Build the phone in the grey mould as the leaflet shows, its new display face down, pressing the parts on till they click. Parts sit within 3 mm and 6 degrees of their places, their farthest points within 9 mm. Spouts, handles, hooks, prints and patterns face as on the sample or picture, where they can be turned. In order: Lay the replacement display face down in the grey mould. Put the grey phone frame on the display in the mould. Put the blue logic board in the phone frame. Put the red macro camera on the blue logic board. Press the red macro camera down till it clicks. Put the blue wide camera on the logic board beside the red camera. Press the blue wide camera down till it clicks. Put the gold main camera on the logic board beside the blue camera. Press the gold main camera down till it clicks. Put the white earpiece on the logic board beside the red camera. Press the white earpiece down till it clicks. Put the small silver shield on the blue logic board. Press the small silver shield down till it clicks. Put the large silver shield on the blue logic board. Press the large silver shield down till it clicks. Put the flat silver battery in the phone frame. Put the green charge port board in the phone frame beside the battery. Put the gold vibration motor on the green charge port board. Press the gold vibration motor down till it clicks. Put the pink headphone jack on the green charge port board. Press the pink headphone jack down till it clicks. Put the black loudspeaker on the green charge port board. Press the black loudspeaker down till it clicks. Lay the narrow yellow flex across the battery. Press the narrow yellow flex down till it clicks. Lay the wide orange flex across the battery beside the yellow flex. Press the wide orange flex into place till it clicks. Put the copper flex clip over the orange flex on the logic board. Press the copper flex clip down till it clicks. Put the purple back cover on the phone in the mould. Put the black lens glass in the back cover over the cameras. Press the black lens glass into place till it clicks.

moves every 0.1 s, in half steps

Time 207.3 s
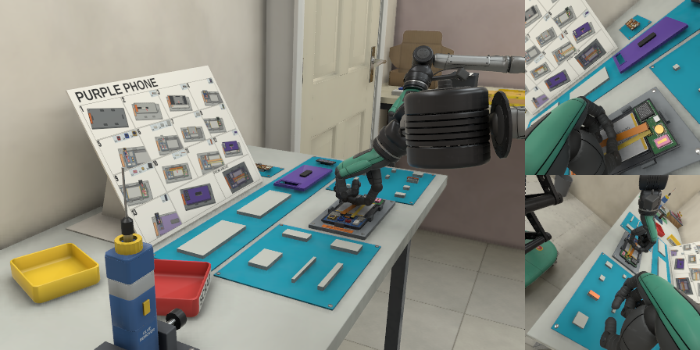C518 R592583565500600501452501412005t518532606i518561608m506543574r490540566l479539560e678533560 L548597502500600501591501459000t517460606i520449607m506456568r490458560l478460554e557534407

L500500500
hold
hold
L497486497t500500499i500500499m500500501
L492476491500504500500t500504500i500495500m500500503r500500502l500500502
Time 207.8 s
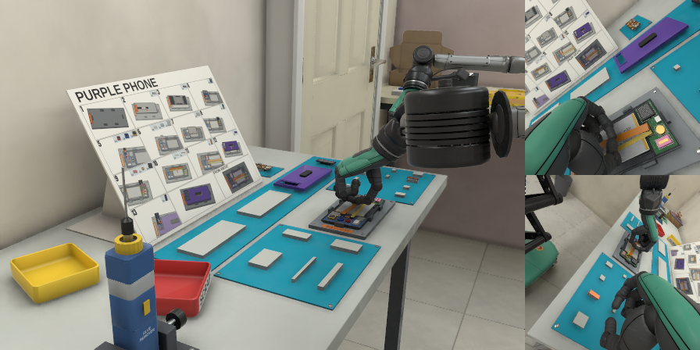C518 R592583566500600501452501412005t518532606i518561608m506543574r490540566l479539560e678533560 L548595502499600501591501459000t517461606i520448607m506456568r490458560l478460555e557534407

L480468477500508500500t500508500i499490501m500500505l500500503e491476470
L470474461500512500500t500508501i499489501m500500505
L466488456500514500500i498493501r500500502
L471508460500514500500i499497500m500500502r500500502l500500501
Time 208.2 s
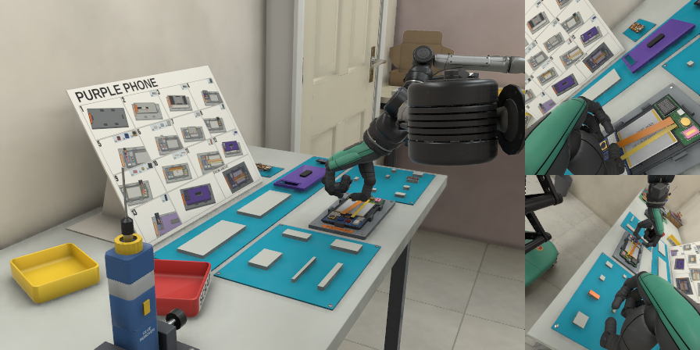C518 R592583565500600501452501412005t518532606i518562608m506543574r490540566l479539560e678533560 L542591495499600501588501452007t517469606i518437608m506456574r490458563l478460558e555530399

L480518475500510500500r500500502
L491520487500506500500
Lr500501501l501501501
Lt501500500r500501501
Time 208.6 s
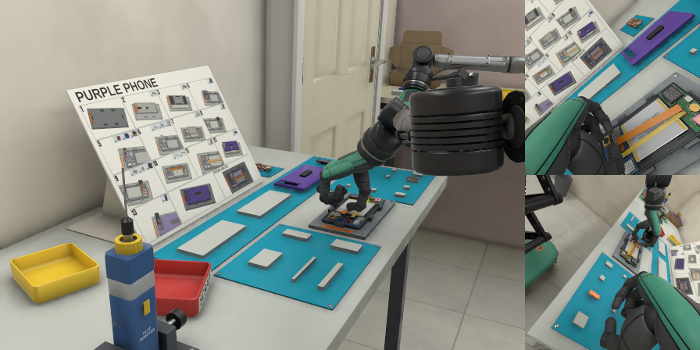C518 R592583566500600501452501412005t518532606i518561608m506543574r490540566l479539560e678533560 L540595492499600501586501448007t517469607i518437608m506456574r490459565l479461559e555532394

hold
L500500500r500501501
Lt500499500l500500501
L500504500
L499508502
L499512502
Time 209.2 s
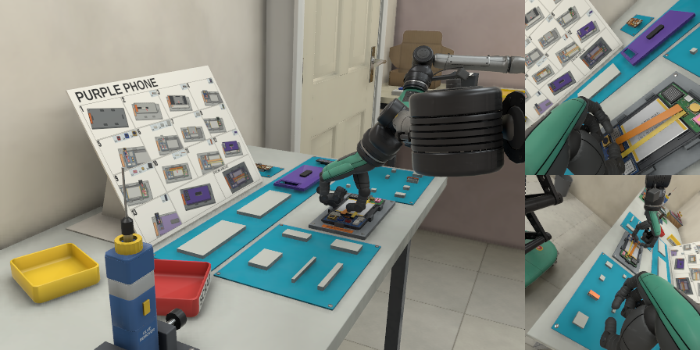C518 R592583566500600501452501412005t518532606i518561608m506543574r490540566l479539560e678533560 L540596492499600501586501448006t518468607i518437608m506456574r490460566l478461560e555532394

L499512502501498498500
L500510500
L500508500
L500506500
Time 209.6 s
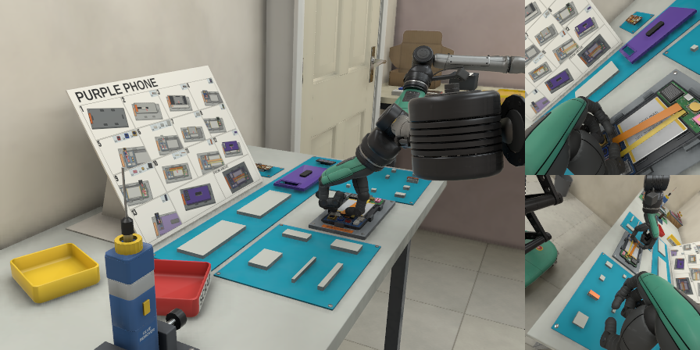C518 R592583566500600501452501412005t518532606i518561608m506543574r490540566l479539560e678533560 L540598492500600501586500449006t518468607i518437608m506456574r490460566l478461560e555533395

hold
hold
Lt500498500i500502500
Lt500496500i500504500
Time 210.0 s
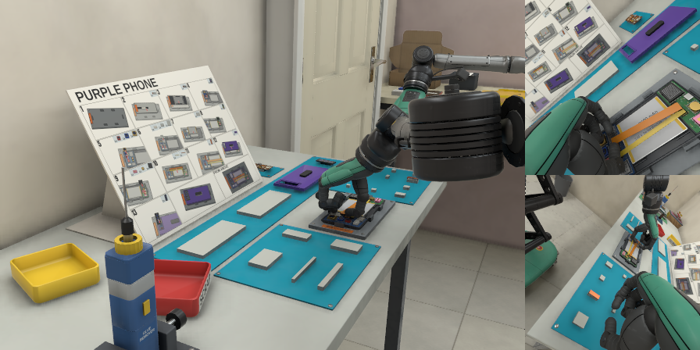C518 R592583565500600501452501412005t518532606i518561608m506543574r490540566l479539560e678533560 L540598492500600501586500449005t518467607i518438608m506456574r490460566l478461560e555533395

Li500504500
Lt500497500i500504500
Li500504500
Li501504500
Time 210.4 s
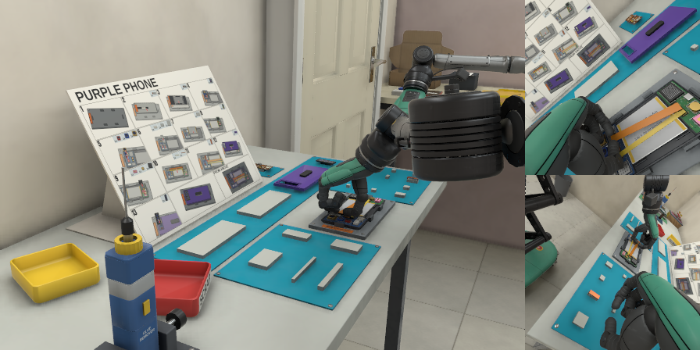C518 R592583565500600501452501412005t518532606i518561608m506543574r490540566l479539560e678533560 L540598492500600501586500449000t518464607i518442608m506456574r490460566l478461560e555533395

Lt500498500i501504500
Lt500501499i500501499l501500499
Lt500500498i500501498m500500497r500499498l501500498
Lt500498498i500503498r500500497l501500497
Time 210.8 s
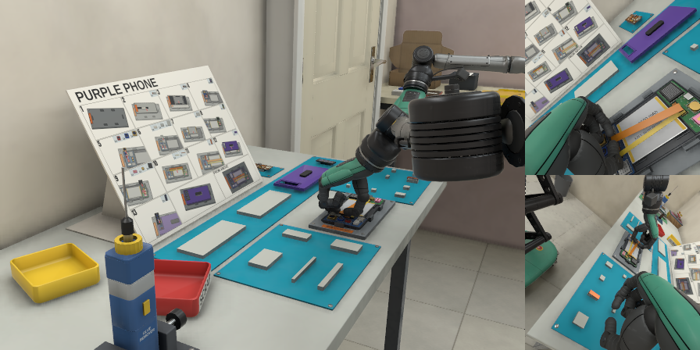C518 R592583565500600501452501412005t518532606i518561608m506543574r490540566l479539560e678533560 L540598492500600501586500449000t517465606i519443607m506456573r490460565l479461559e555533395

Li500503500m500500497r500500497
Li500502500m500500497r500500497l500500498
Lm500500497l500499498
Lr500499498
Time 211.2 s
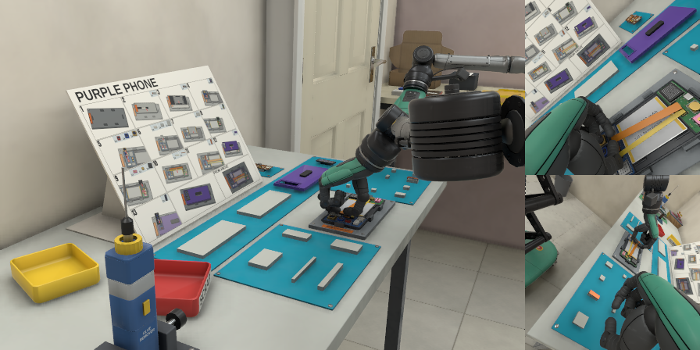C518 R592583565500600501452501412005t518532606i518561608m506543574r490540566l479539560e678533560 L540598492500600501586500449000t517464606i519443608m506456569r490460562l479460556e555533395

hold
L501498498
L503494499
L503488497500496500500
L508486496500492500500
